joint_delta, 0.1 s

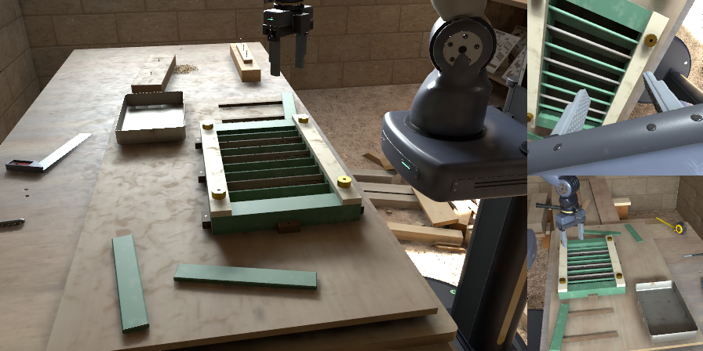R joints 26 17 106 0 57 25, 366 -151 239, 0 0 -100, -78 -63 0, 72. Torso joints 519. Base. Camera 564 835 520, -13 -87 -48, -99 15 0

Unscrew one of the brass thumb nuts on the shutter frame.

R530511521501467734470 B500500500
